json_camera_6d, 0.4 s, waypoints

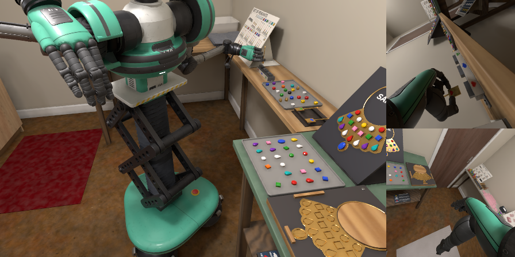R -190 -78 461, 4 83 55, 73 35 -59, 96, tips 15 -12 123, 21 106 124, 4 106 125, -13 107 122, -28 104 102. L 394 -386 1397, 97 10 21, -14 -46 88, 10, tips 18 -29 107, 18 -63 108, 6 -44 65, -10 -42 57, -22 -41 52. Base. Camera 1334, -4 -84 -55
{"right": {"position": [-0.190, -0.078, 0.461], "rotation": [0.685, -0.426, 0.591, 0.727, 0.352, -0.590], "gripper": 0.096, "thumb": [0.015, -0.012, 0.123], "index": [0.021, 0.106, 0.124], "middle": [0.004, 0.106, 0.125], "ring": [-0.013, 0.107, 0.122], "little": [-0.028, 0.104, 0.102]}, "left": {"position": [0.394, -0.386, 1.397], "rotation": [-0.184, 0.883, 0.433, -0.144, -0.460, 0.876], "gripper": 0.010, "thumb": [0.018, -0.029, 0.107], "index": [0.018, -0.063, 0.108], "middle": [0.006, -0.044, 0.065], "ring": [-0.010, -0.042, 0.057], "little": [-0.022, -0.041, 0.052]}, "base": [0.000, 0.000, 0.000]}

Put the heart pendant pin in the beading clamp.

{"right": {"position": [-0.189, -0.078, 0.461], "rotation": [0.685, -0.426, 0.591, 0.727, 0.352, -0.590], "gripper": 0.096, "thumb": [0.015, -0.012, 0.123], "index": [0.021, 0.106, 0.124], "middle": [0.004, 0.106, 0.125], "ring": [-0.013, 0.107, 0.122], "little": [-0.028, 0.104, 0.102]}, "left": {"position": [0.394, -0.384, 1.407], "rotation": [-0.126, 0.886, 0.446, -0.137, -0.460, 0.877], "gripper": 0.000, "thumb": [0.016, -0.031, 0.105], "index": [0.019, -0.058, 0.106], "middle": [0.006, -0.045, 0.065], "ring": [-0.011, -0.042, 0.057], "little": [-0.021, -0.041, 0.052]}, "base": [0.000, 0.000, 0.000]}
